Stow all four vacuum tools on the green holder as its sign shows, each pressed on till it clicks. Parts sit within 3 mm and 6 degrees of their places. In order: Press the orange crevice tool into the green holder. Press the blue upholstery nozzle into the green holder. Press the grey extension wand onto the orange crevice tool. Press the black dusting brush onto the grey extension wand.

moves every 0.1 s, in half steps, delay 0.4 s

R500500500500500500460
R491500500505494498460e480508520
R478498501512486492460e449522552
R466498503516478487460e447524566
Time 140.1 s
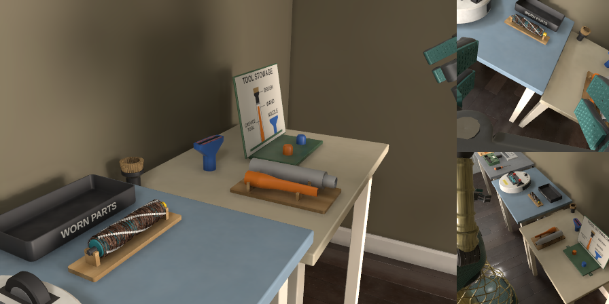C520 R571523391417551522523497597112e627402456

R461498505520474485470e467516562
R465498506522472485500
R466498507522472485500
R465500511521472487500
R468502514521472487500
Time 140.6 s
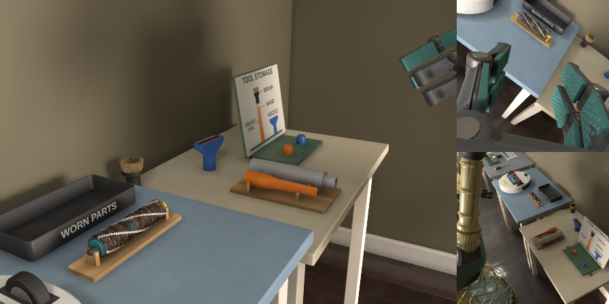C520 R564523392419556516508484598040e618406468

R473504517519472486500
R476506520520472485500
R474508524520472485500
R475508528519470486500
R480510531518470488500
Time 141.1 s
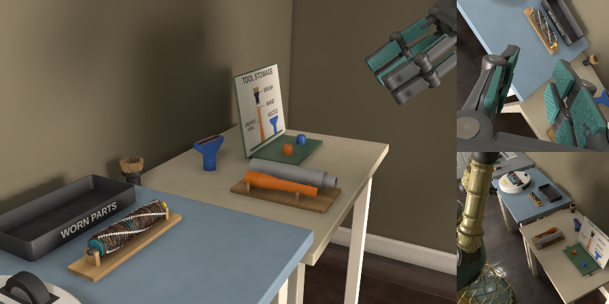C520 R556523395423563508482467593041e615408480

R484512537518470488500
R487514540519470486500
R488518543519470486500
R491520546519470486500
R497522553517470486500
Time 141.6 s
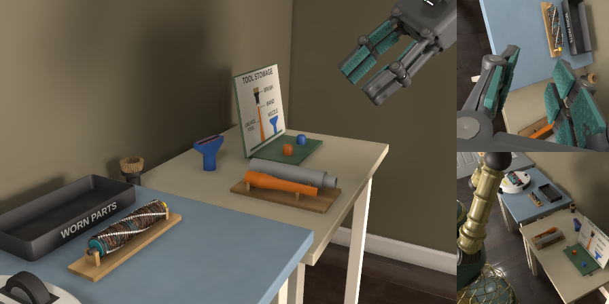C520 R550526403431573500453455576041e613412495

R499524558516470487500e512522564
R501528564516468487500e523510553
R504530565516468487500e522514555
R506530566516468487500
R505532568516468487500
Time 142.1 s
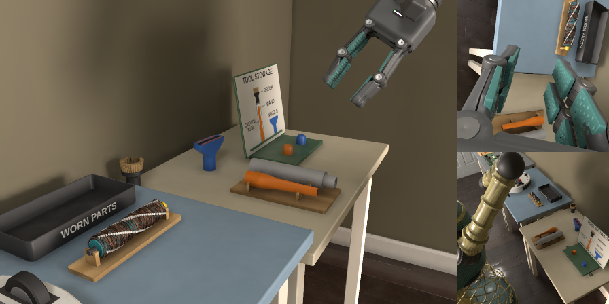C520 R548531416443582495428453551041e614418512

R504534567516468487500
R503532563516468489500
R502534560516468489500
R501534559516468489500
R501536559517468490500
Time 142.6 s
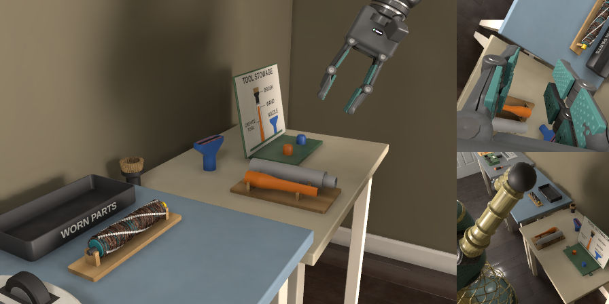C520 R549541436456590492411458515041e619427533

R500536555517468490500
R499536552515466491500
R499536552515466491500
R497536551517466492500
R495538546516466494500
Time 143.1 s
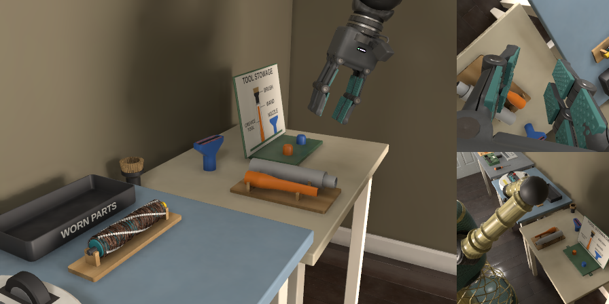C520 R550550451467594493407466484041e621435545

R494538543516466494500
R496540544516466494500
R494540543514466493500
R492540543514466493500
R492538543516466494500
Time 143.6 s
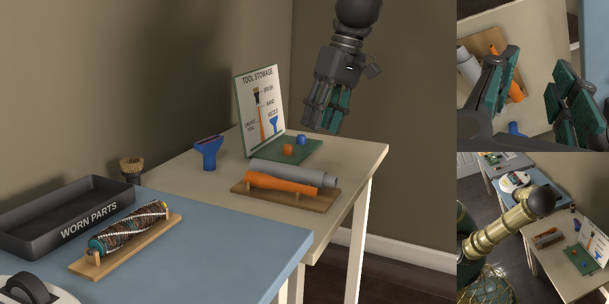C520 R549560465476597497416478451041e621444553

R494542543516466494500
R492544543513466495500
R489550536511472496500
R485558529508482497500
R486544518505492498500
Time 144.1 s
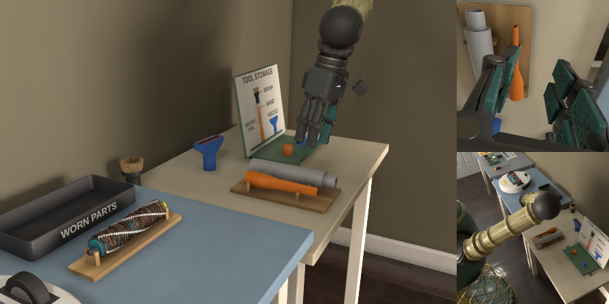C520 R548571477483598504436492424041e618451557

R492518508
hold
hold
hold
hold
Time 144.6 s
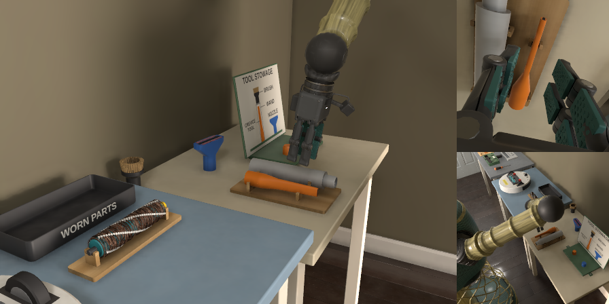C520 R544584485486599508451500413041e613458559

R492524503505500509500
R483550508509500515500
R479564508510500517500
R478562510510500517500e462536492
R481556509510500517500
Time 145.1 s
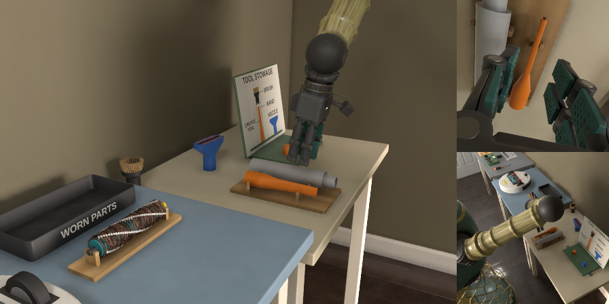C520 R544584485484598509451500413041e613458559

R483546508507500514500
R489530504505500509500
R497512503
R500504500
hold
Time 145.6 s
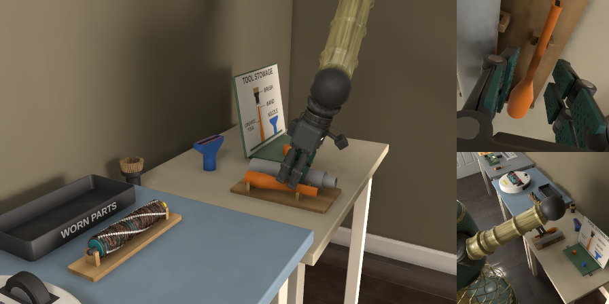C520 R539600488470594517451500413041e603465555

hold
R500498500500500500460
hold
hold
hold
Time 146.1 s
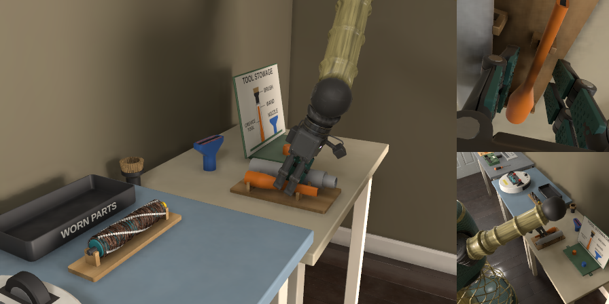C520 R538603489467593519451500413041e601468555

hold
R501500498
hold
hold
hold
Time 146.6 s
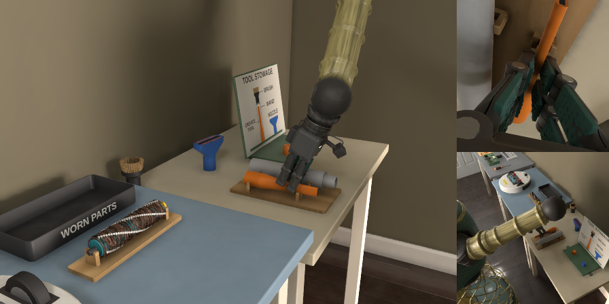C520 R538603489467593519451500413009e601468555

R500468500
R501436503497500501500
R504422511490506498500e562458527
R509424524482512497500
R510438537476516496500
R512450542472520494500
R514456543470522494500
R513458545467522495500
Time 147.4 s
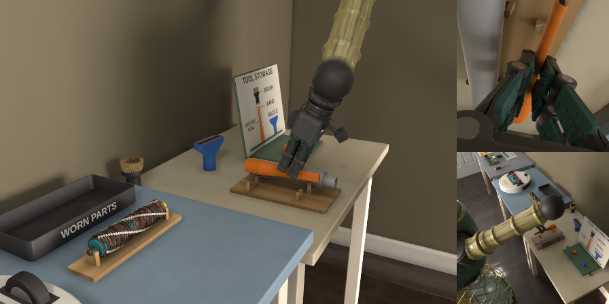C520 R539592489468593516449498414009e609461557

R514460548467522495500
R515464550469520495500
R516466555470520494500
R516468559468522493500
R518470564468520493500
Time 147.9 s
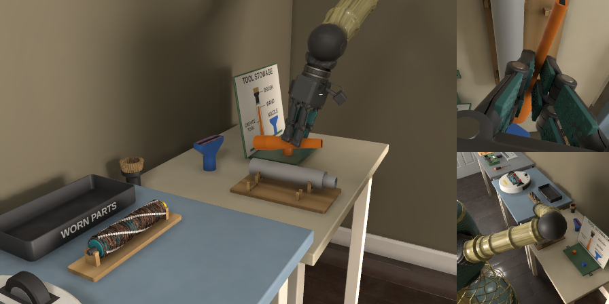C520 R542578501473596496434479428009e634462573

R519474572470520494500
R520478574471520492500
R521482577469520491500
R519484582469520491500
R519488587469520491500
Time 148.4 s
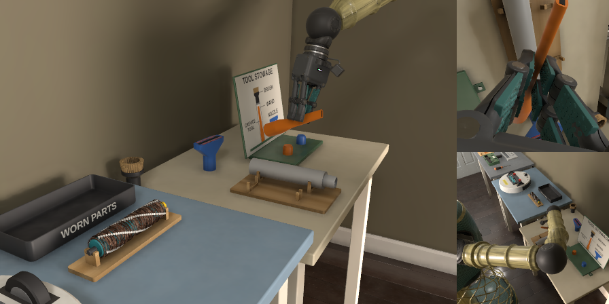C520 R547569516476593472420465451009e661476587

R515494587469520491500
R508498586471520492500
R501498583472520490500
R497502582470520489500
R493504582470520489500
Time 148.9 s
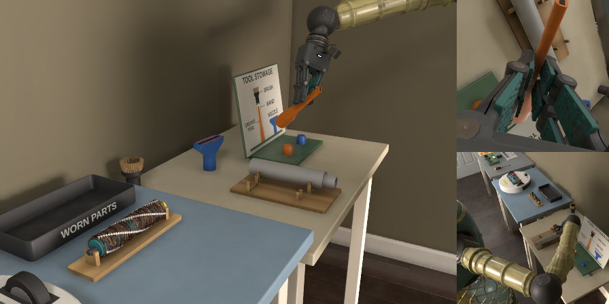C520 R553564539475583450410461479009e682492594

R491508581472520490500
R487510580472522490500
R484510578470522489500
R481510579470520489500
R480512576472520490500
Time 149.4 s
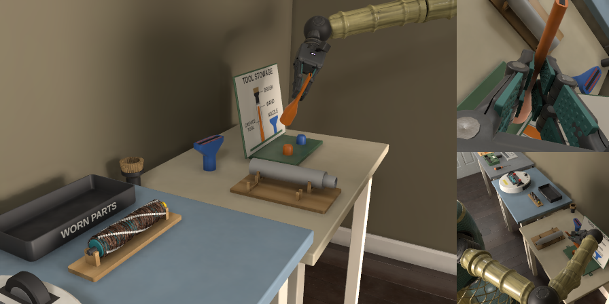C520 R554564562471568433406468508009e688501595

R482512562477516492500e475526502
R485510546483514493500e488542503
R488508538485512494500e489550504
R490506539485512495500e489552504
R487508540485512495500e490552502
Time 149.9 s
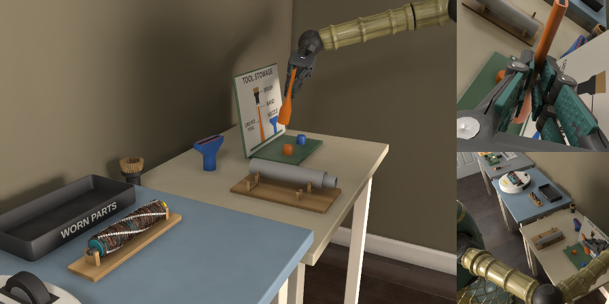C520 R549567585463551422407484533009e682505596

R487508540485512495500e485550500
R491504526489508495500
hold
hold
R498498495
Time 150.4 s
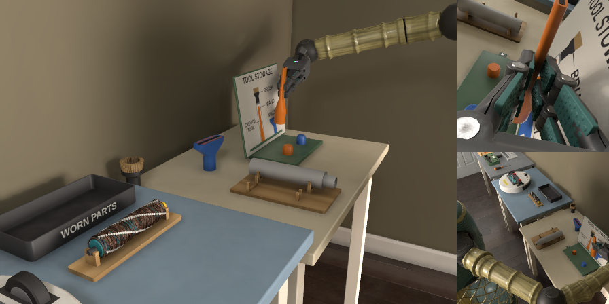C520 R546570597457541420411496545009e678518597

R498498495
R500500474
R503502447
R509504430
R509504423
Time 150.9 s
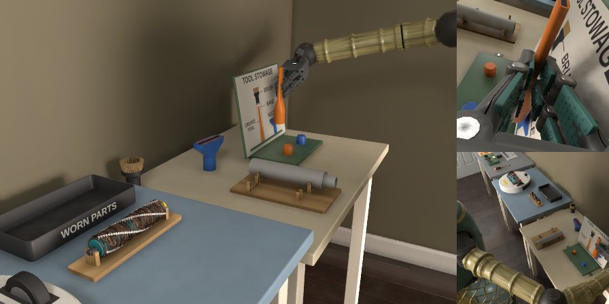C520 R545570601455538419413501549009e676521596

R508506421502500501500
R509506423
R509506423
R510506426
R509514439
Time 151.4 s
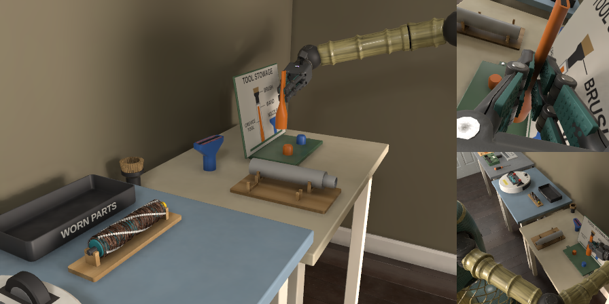C520 R546571587455538419413500549009e683521597

R508524457
R504534480
R500538491e494514499
R499538497e494516499
R499540497502500501500
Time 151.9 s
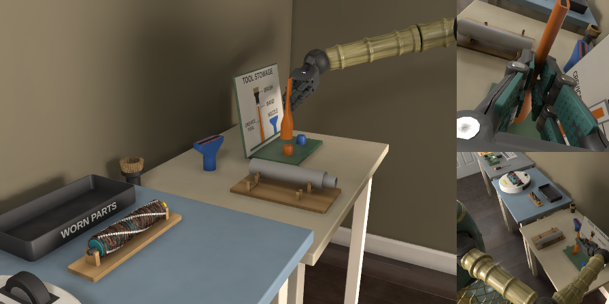C520 R548574567454539420413499549009e690521596

R498544499
R498548499
R496548498
R498538499
hold
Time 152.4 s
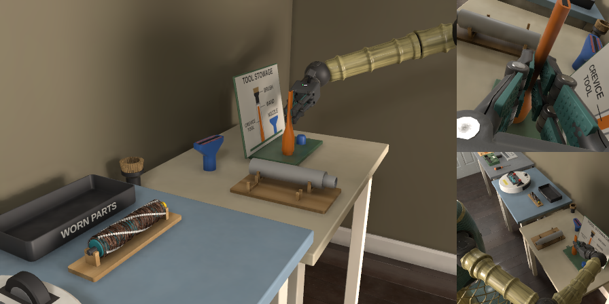C520 R549583564454538419413499549009e688524596

hold
R498522499
R498510499
R498502499
R500500500
R500498500
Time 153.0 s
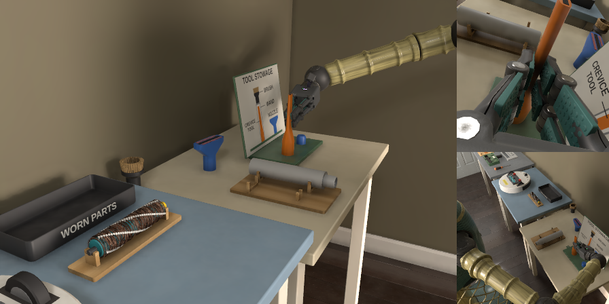C520 R548585564454537419413499549009e687525596

hold
hold
R498498499504500500540
R500498500504500500540
R500498500503500499540
R499500497502500501540
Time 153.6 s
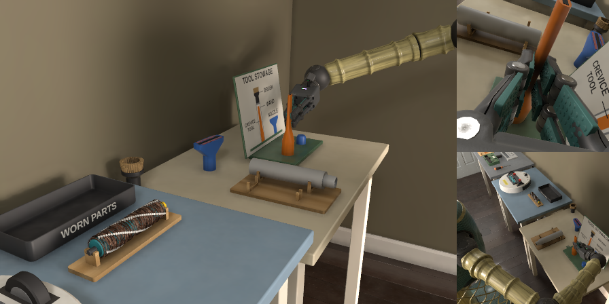C520 R548585564454537419413499549009e688525596

R499500497502500501519
hold
hold
hold
hold
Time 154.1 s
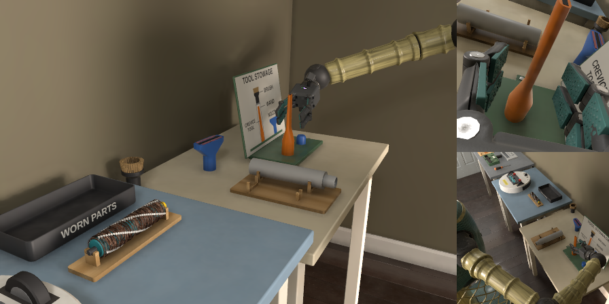C520 R548585564454539420413498549071e688524596

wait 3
R499498497
hold
hold
R501500498
hold
R504496502
R516484524
R526468546
R519442537506498496500
R502418510512496492500
R487404485515496491500
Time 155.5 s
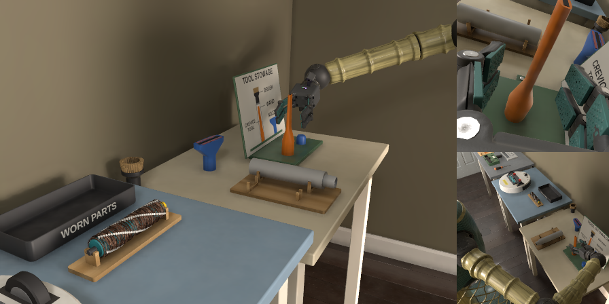C520 R549584565454539420413499549070e690524596

R478402471516496489500
R473402462516496489500
R469406460517496490500
R461410464520498489500
R451418463521498487500
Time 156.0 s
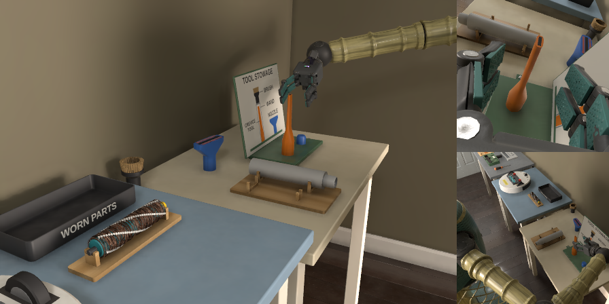C520 R551568571457546422412499547070e692519596

R437432464521498487500
R425446467523500488500
R414462472523502488500
R409478474523502486500e390454476
R404498469525504487500e386460470
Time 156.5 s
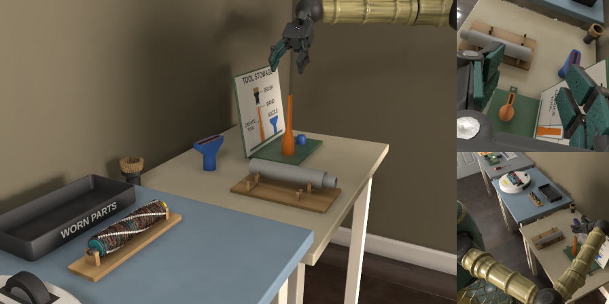C520 R541542562465564431411500545070e681508596

R402514464525506487500
R410536465528508486500
R421556470528510486500
R435574474526510485500
R448588475525510487500
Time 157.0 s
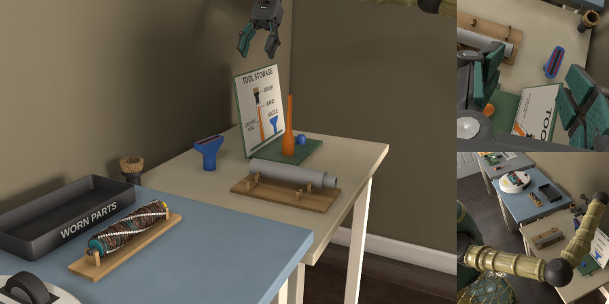C520 R515534553475582449412502547070e646493589

R458596477525510487500
R464598478523510488500
R470600478519508491500
R475598483514506493500
R482586486509504495500
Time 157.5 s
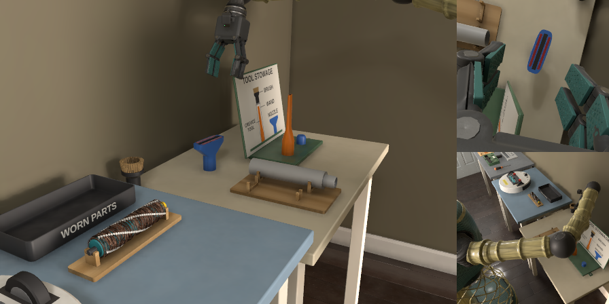C520 R497550547483594471416502554070e626489580

R491570490505502498500
R497538492
hold
hold
hold
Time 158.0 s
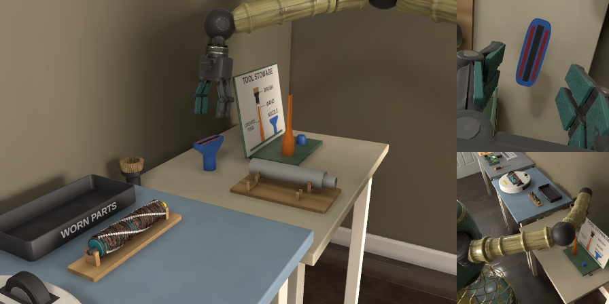C520 R489575542491599486420501560070e610493572

R500500500
hold
R499500502
hold
hold
hold
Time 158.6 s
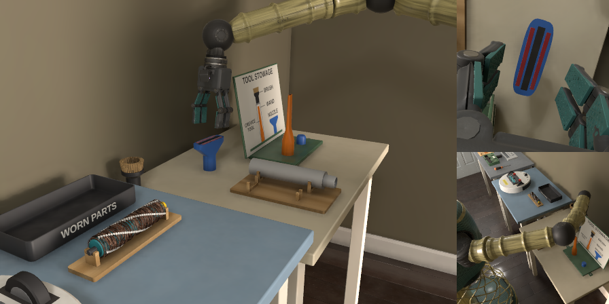C520 R489580541491599487420500560070e609495571

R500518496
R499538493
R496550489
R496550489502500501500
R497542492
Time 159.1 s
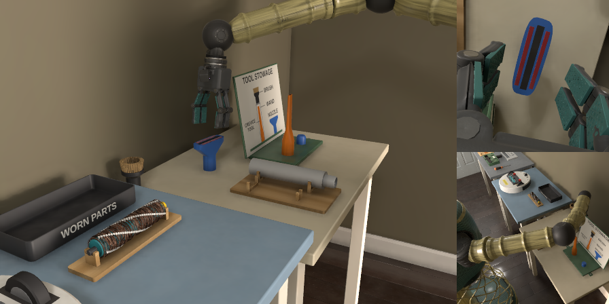C520 R489581541491599487420500560070e609495571

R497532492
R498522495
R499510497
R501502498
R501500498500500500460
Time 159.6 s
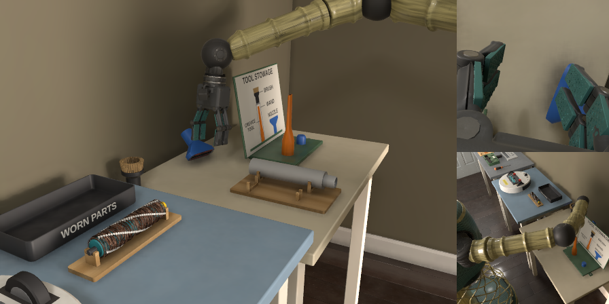C520 R488593539491599488420500560070e606500570

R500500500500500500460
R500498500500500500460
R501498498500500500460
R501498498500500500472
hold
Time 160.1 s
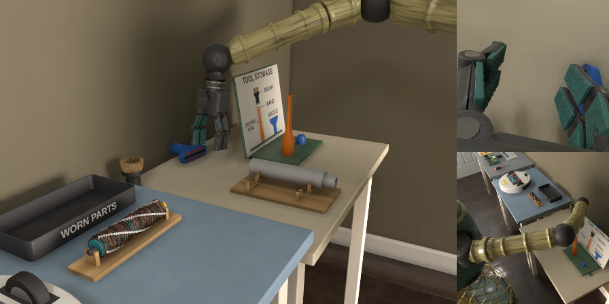C520 R488596539491599488420500560061e605502570

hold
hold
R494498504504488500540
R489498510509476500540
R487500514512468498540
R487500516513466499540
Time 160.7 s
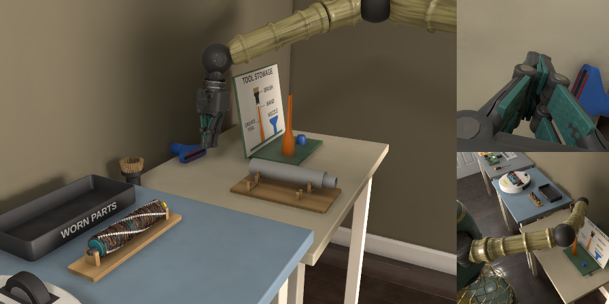C520 R488595539491599488420500560000e605501570

R485498515513466499540
R485498515513466499540
R485500515515464500521
R487500516515464500500
R487498516513466499500
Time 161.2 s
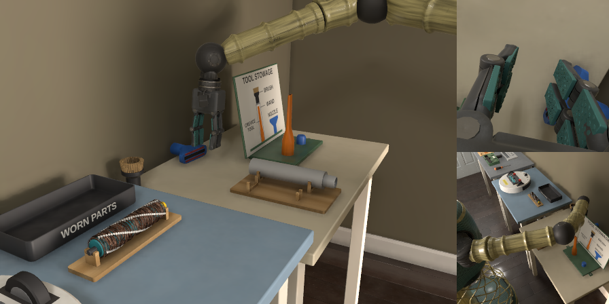C520 R484595542494600495407496537064e600502567

R487498516513466499500
R485500515513466499500
R484500517513466499500
R485498515513466499500
R485498515514464502500
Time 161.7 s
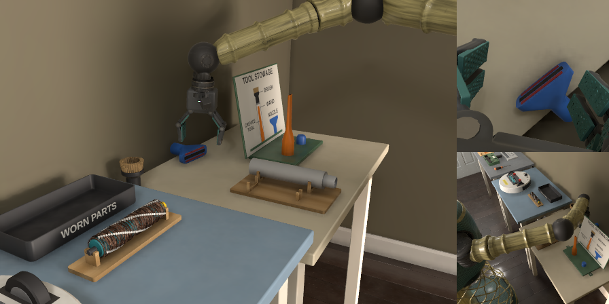C520 R481595547495600504400494507098e597501564

R485498515514464502500
R487498516513466499500
R486498518513466499500
R485498515513466499500
R485498515513466499500
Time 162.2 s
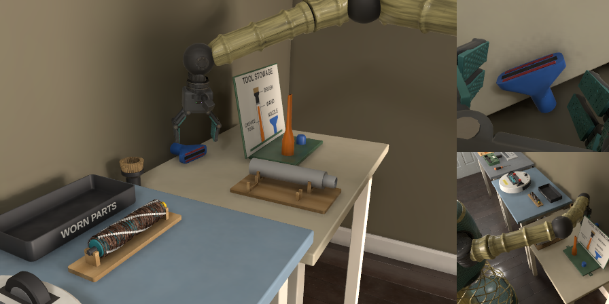C520 R476595551492599515404496473098e594501561

R485498515513466499500
R485498515515466500500
R485498515513466501500
R488498512511470500500
R491498511509478500500
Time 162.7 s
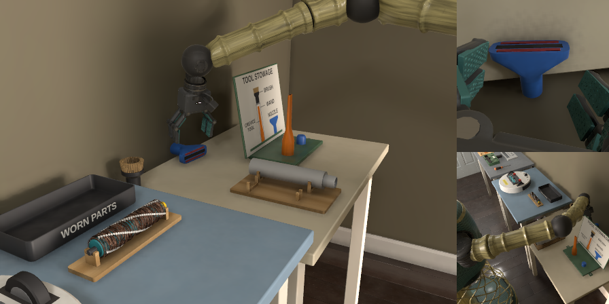C520 R472595556487596523418502443098e593501560

R494498504506488501500
R497498501502496501500
hold
hold
R501500498
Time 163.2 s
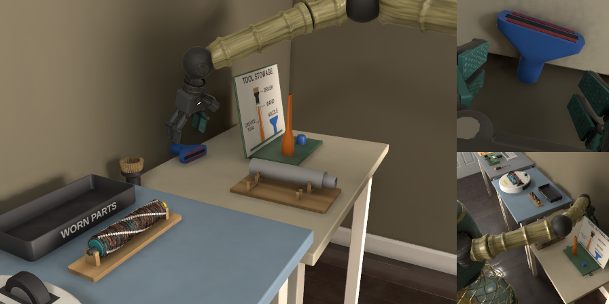C520 R469595560480594529438510422098e593501560

Re492476488
R499500497e486448472
Re481440463
Re480444461
Re481448459
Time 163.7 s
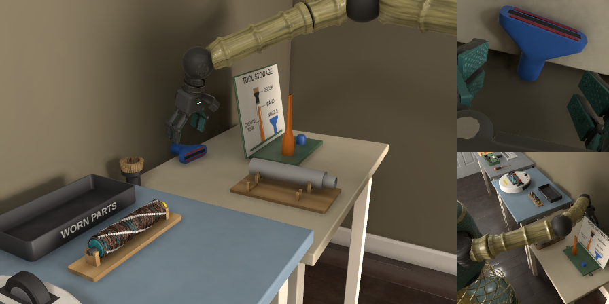C520 R468594560479593529439511421098e593501560

Re479450454
Re476454450
Re477456448
Re476460446
R501500498e476466446
